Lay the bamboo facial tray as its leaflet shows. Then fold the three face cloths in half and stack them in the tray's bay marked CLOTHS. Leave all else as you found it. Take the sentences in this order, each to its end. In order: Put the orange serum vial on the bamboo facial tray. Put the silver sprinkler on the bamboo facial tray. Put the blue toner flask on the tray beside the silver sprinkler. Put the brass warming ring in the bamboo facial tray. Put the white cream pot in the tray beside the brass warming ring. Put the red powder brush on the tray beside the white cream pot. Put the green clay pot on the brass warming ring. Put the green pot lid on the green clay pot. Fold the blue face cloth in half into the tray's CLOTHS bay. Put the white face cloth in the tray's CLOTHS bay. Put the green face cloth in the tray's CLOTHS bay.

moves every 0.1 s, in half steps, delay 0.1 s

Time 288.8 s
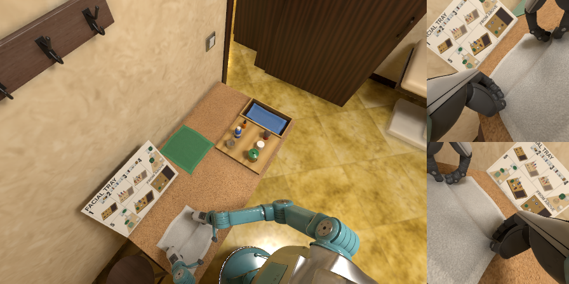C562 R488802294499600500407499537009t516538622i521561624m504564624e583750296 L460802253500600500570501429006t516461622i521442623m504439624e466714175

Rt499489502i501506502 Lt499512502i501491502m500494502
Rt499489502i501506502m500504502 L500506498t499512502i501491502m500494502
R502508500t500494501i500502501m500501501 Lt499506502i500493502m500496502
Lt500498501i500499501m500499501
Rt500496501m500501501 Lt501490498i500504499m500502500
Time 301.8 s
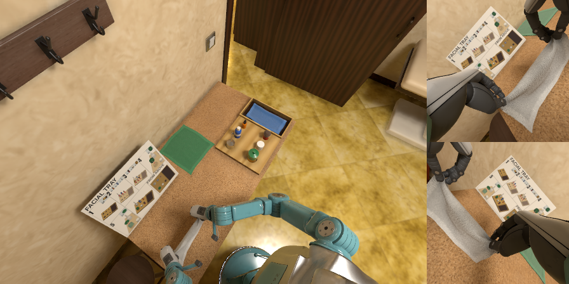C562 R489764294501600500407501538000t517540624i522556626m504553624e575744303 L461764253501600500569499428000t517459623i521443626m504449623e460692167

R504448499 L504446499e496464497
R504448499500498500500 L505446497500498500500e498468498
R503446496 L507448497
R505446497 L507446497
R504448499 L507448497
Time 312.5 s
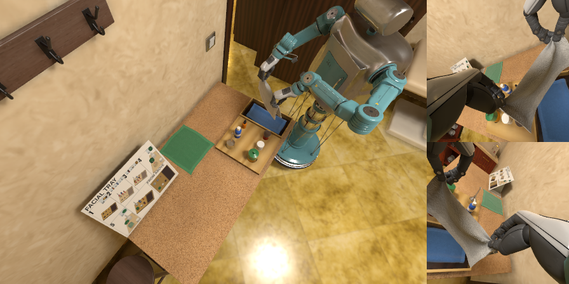C562 R577733480500600501411501455000t520540624i522557627m506551624e614733542 L590733432501600500600499504000t516459623i521444626m504448624e651674370

hold
hold
hold
hold
hold
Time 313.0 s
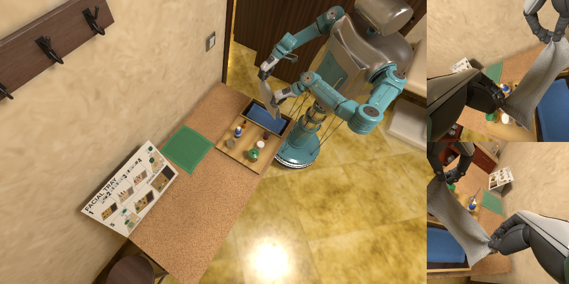C562 R577733480500600501411501455000t520540624i522557627m506551624e614733542 L590733432501600500600499504000t516459623i521444626m504448624e651674370

hold
hold
hold
hold
L502502498500498502500
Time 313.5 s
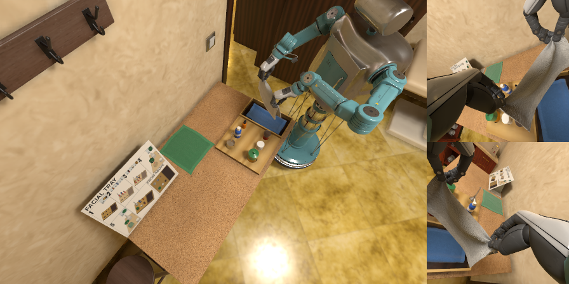C562 R577733480500600501411501455000t520540624i522557627m506551624e614733542 L590733432501600500600499504000t516459623i521444626m504448624e651674370

R498502498498498502500 L506504499500496502500
R495504495498494502500 L511506498500492502500
R493506493498490500500 L513506498500490500500
R494508491500486500500 L515508497500486500500
R492510490500484500500 L517510497500484500500
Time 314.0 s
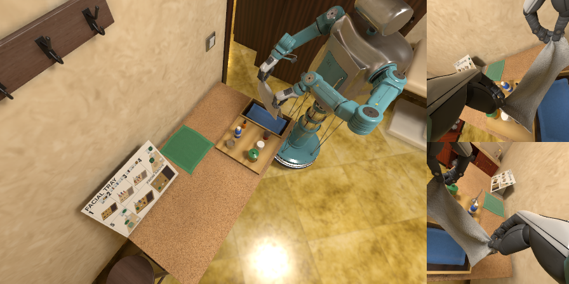C562 R577734478500600500413500450000t520540624i522557627m506551624e615733542 L592734432500600500599500511000t516459623i521444626m504448624e651675370

R492512488500482500500 L521512498500482500500
R491514486500480500500 L523514497500480500500
R490514482500478500500 L523514497500478500500
R490514482500478500500 L523514499500478498500
R491514482500478502500 L523514499498478500500
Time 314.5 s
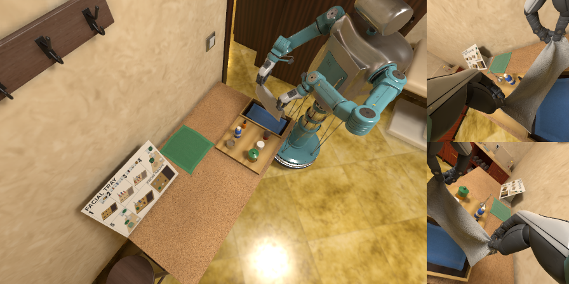C562 R574738474500600500424500435000t521540624i522557627m506550624e614733543 L598738431500600500596500529000t516459623i521444626m504448624e650677370

R491516482498478502500t500537479 L522516501498478500500
R490518482498478500500 L522518502500478500500
R488522481500478500500 L518522502500480498500e487510512
R486526479500478500500 L516526503500480498500e484510517
R484528478500478500500 L514530503500478500500
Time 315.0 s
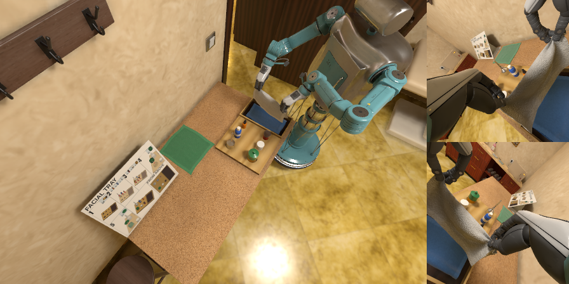C562 R571744469500600500440500420000t521540624i522557627m506550623e614732542 L604744431500600500587500549000t516459623i521444626m504448624e646681374

R482530478500480500500 L511532504500478500500
R484530478500480500500 L509532504500478500500
R486528481498480500500 L507528506500480500500
R487524483498482502500 L507524506498484500500
R491520486500486502500 L505520505498486500500
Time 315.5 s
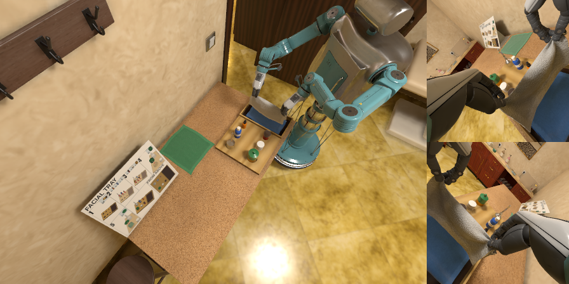C562 R567751464500600500455500411000t522540624i522557627m506549623e613731540 L606751432500600500577500563000t516459623i521444626m504448624e642686378

R492518488500490500500 L504518503500488500500
R494514491500492500500 L504514503500492500500
R497508493500494500500 L504510501500494500500
hold
R498500500
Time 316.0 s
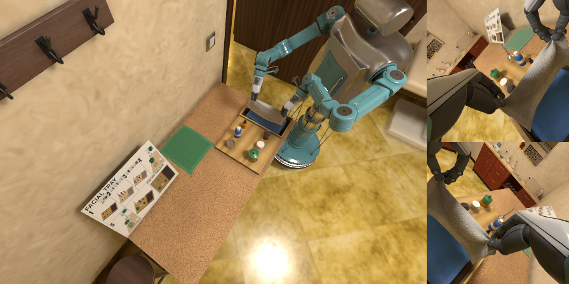C562 R565755461500600500462500407000t522540624i522557627m506549623e613731538 L607755433500600500572500570000t515459623i521444626m504448624e640690382

hold
R500500500
hold
hold
hold
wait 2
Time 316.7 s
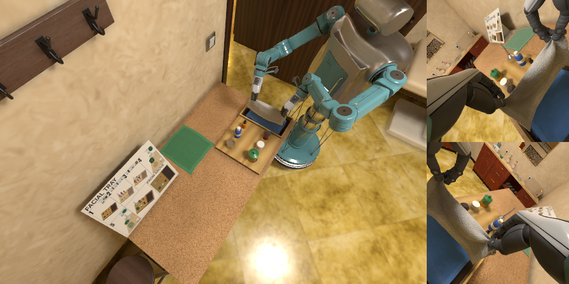C562 R565755461500600500462500407000t522540624i522557627m506549623e613731537 L607755433500600500572500570000t515459623i521444626m504448624e640690382

hold
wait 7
R502500502 L502500502
R503500505 L505500507
R506502509 L506502509
R510502512 L508502512
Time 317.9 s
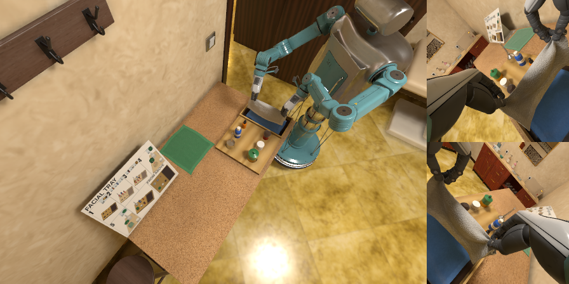C562 R566755461500600500462500407000t522540624i522557627m506549623e613731538 L607755434500600500572500570000t515459623i521444626m504448624e640690382

R511502517 L511502515
R512502519 L515502517e489496512
R516502522 L516502522e484484519
R518504524 L518502524e483482523
R517504526 L519504524e485490523
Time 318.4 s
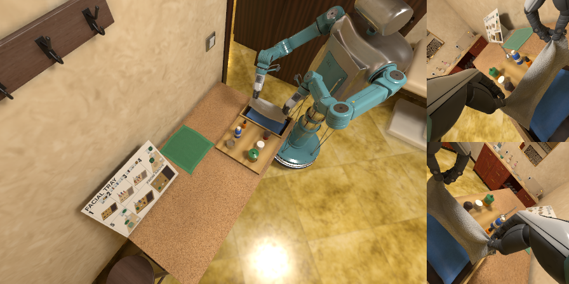C562 R569755466500600500462500407000t522540624i522557627m506549623e615734544 L611755439500600500572500570000t515459623i521444626m504448624e636689387

R518502524 L519504524e485488525
R519504524 L518502524e483486531
R518502524 L517502526e484488527
R517504526 L519504524
R518504524 L519504524
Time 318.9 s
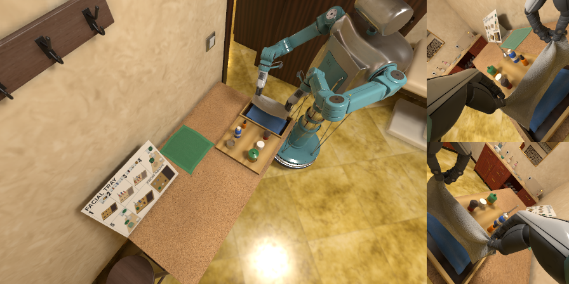C562 R574756473500600500462500407000t522540624i522557627m506549623e618736550 L615756445500600500572500570000t515459623i521444626m504448624e633687393

R518506524 L518506524
R518508524 L516508524
R516514522 L516512522
R514516519 L514516519
R511520517 L513520515
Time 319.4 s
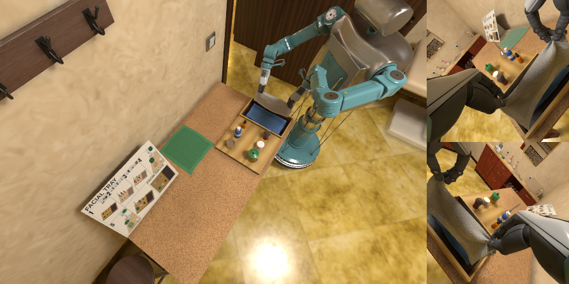C562 R579759479500600500462500407000t522540624i522557627m506549623e623739558 L620758451500600500572500570000t515459623i521444626m504448624e630691401

R508522512 L510522512
R502524502 L504524503
R497526495 L497526493
R492526488 L490524488502500500500
R491524484 L489524485
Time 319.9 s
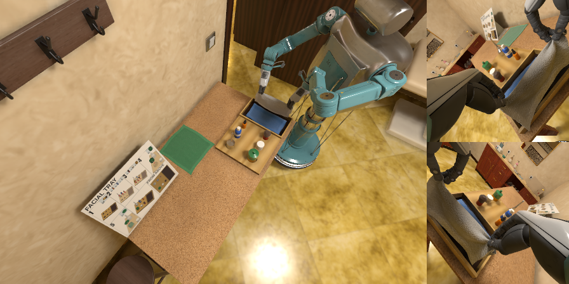C562 R580765481500600500462500407000t522540624i522557627m506549623e625741558 L621765452500600500572500570000t515459623i521444626m504448624e631695402

R490522482 L489524483
R487522483 L490522482
R489520485 L491520484
R493516486 L491518486
R494514489 L492514488
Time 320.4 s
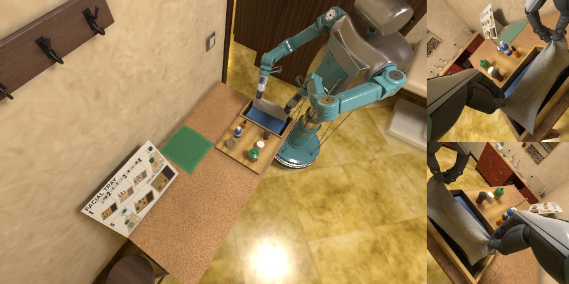C562 R577771476500600500462500407000t522540624i522557627m506549623e625741554 L618771448500600500572500570000t515459623i521444626m504448624e632697398

R494512491 L494512491
R493508493 L495510493
R495506495 L497506495
hold
hold
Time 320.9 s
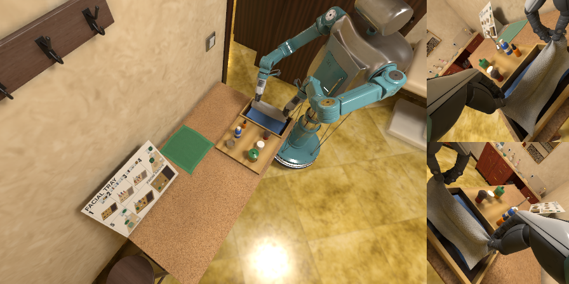C562 R576773474500600500462500407000t522540624i522557627m506549623e625742552 L617773446500600500572500570000t515459623i521444626m504448624e633698397

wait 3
R500502500 L500502500
R498504498 L498504498498502500500
R497506495 L497506495
R495506495 L495506493
R495508493 L495508493
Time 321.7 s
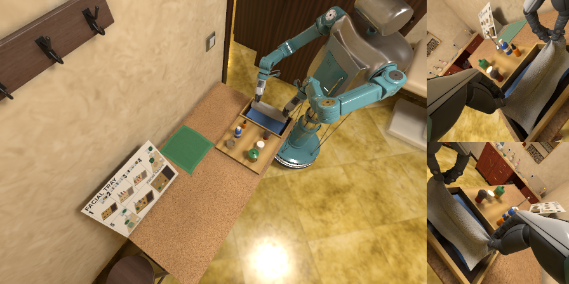C562 R575774474500600500462500407000t522540624i522557627m506549623e624742552 L617774446500600500573500569000t515459623i521444626m504448624e633698397

R495508493500500502500 L495508493
R495508493 L495508493
R497508493 L497508493
R495506493 L497508493
R495508493 L495508493
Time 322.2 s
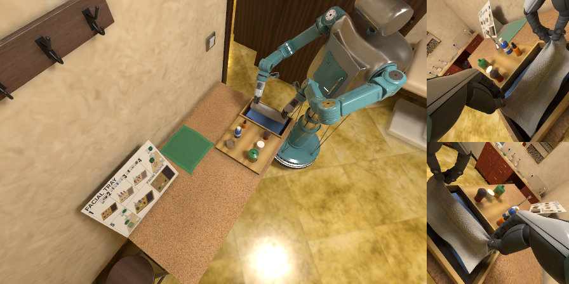C562 R574776472500600500462500407000t522540624i522557627m506549623e624742550 L615776444500600500573500569000t515459623i521444626m504448624e634699395

R495508493 L495508493
R495508493 L495508493
R495508493 L495508493
R497508493 L495508493
R495508493 L495508493
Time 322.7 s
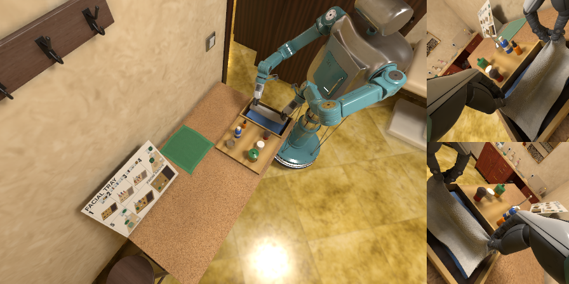C562 R573779470500600500462500407000t522540624i522557627m506549623e624742548 L614779442500600500573500569000t515459623i521444626m504448624e635699394

R495508495 L495508493
R495508495 L497508493
R495508493 L497508493
R495508493 L495508493
R495508493 L495508493
